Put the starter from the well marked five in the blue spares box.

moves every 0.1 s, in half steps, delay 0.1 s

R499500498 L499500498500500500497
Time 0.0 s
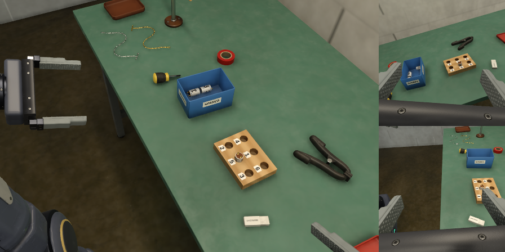C552 R537621293452539579585499552110e521558195 L453619366591528529521527406110e432554297

L506504499
L519510502499500503488
L541524507497502504500
L565540511494504507485
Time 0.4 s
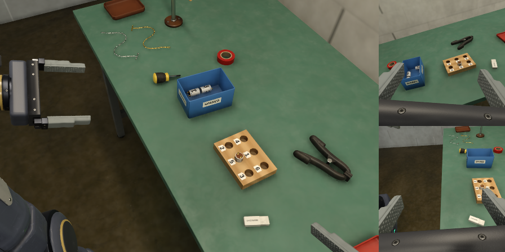C552 R537621292452539579585499552110e521558195 L456621366591530529521527406098e432554296

L582554514492506511500
L589560515491506513490
L594562515491506513500
L596564516489508514490
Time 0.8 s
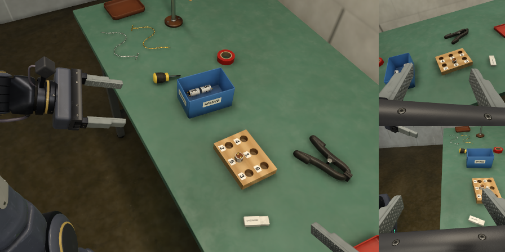C552 R537621292452539579585499552110e521558195 L473632369590538523515523404078e429555300

L596566516488508517500
L594564515488508517490
L595566514488508517500
L594566515488508517490
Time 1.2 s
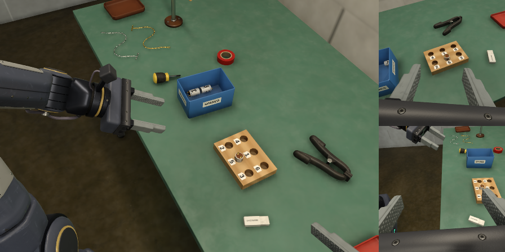C552 R537621293452539579585499552110e521558195 L493645372586549514506516402058e426557313

L592568516489508519500
R499498498 L591568514491506518500
L590568512490506516500
L590570512489506514500
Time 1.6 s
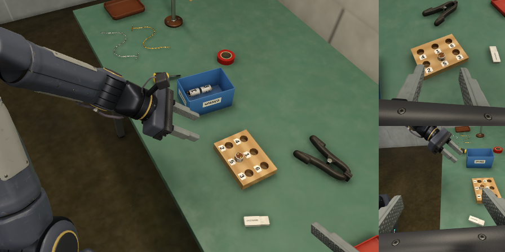C552 R537621293452539579585499552110e521558195 L510658375581558506500510400048e429564334

L583568511491506513500
L572566508494506510497
L558556506495504509497
L542548504496502506497
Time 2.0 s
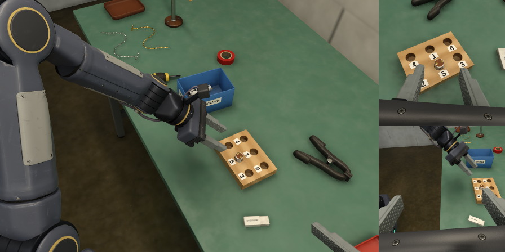C552 R537621293452539579585499552110e521558195 L527672377575566498494503400048e440574351

L529534501497502504500
L515522499
L506510499501500502500
L502504499
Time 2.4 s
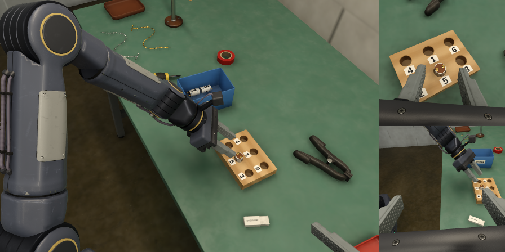C552 R537621293452539579585499552110e521558195 L534680378573568495493500400045e447580357

hold
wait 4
L498496496
hold
hold
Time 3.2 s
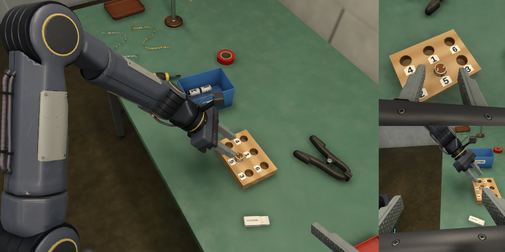C552 R537621293452539579585499552110e521558195 L534680378573568495493500400045e448580357

hold
L504508498
L513518498
L521532499e509534529
L526540499499500498500
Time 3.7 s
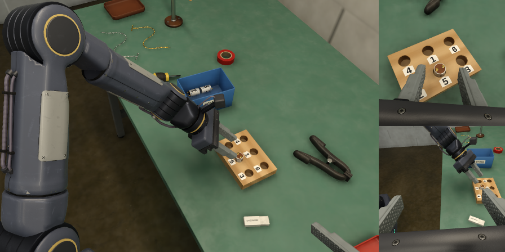C552 R537621293452539579585499552110e521558195 L535682377573568495493500400045e449581358

L521540499
L517532499
L511520499
L507512497
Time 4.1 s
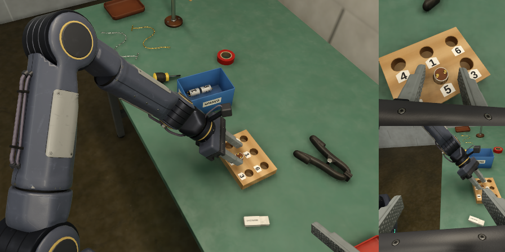C552 R537621293452539579585499552110e521558195 L540690378573568495493500400045e451589364

L504504498
hold
hold
L499498498500500500460
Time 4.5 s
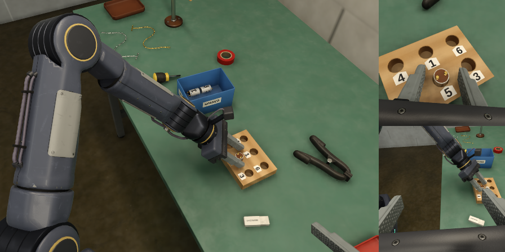C552 R537621293452539579585499552110e521558195 L541692378573568495493500400045e451591366

L499498498500500500460
L499498498500500500460
L499498498500500500463
hold
